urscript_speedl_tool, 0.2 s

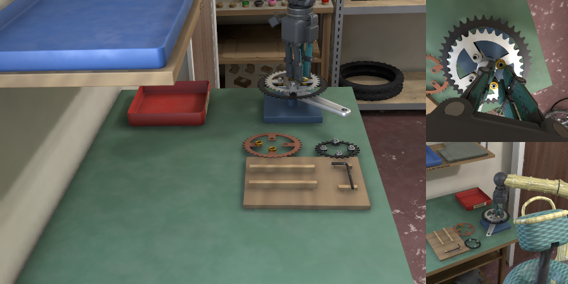R 192 561 1297, 0 100 0, 77 0 64, 17. Camera 667, -3 51 86, 100 6 0

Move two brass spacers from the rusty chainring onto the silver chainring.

speedl(in_tool([0.001, 0.003, 0.005, 0.00, 0.00, 0.00]), a=5)
rq_move(222)
